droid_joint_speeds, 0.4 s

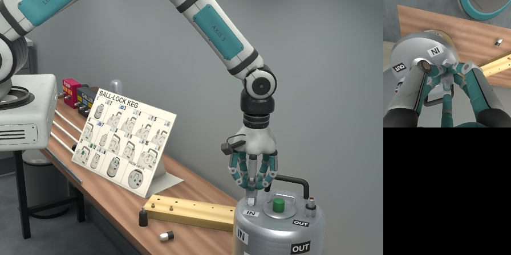R joints 8 44 95 0 40 -79, 620 -78 292, 0 0 -100, 33 94 0, 18, tips 0 -16 144, 16 -5 145, 10 14 145, -10 14 145, -16 -5 144. Torso joints 873. Base. Camera 277 -1138 859, 17 92 -36, 98 -17 2

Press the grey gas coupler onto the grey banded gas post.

[0.00, -0.04, 0.01, 0.00, 0.03, 0.00, 0.98, 0.000, 0.000, 0.000, 0.000, 0.000, 0.000, 0.000, 0.000, 0.000, 0.000, 0.000, 0.000, 0.000, 0.000, 0.000, -0.001, 0.000, 0.000, 0.000]
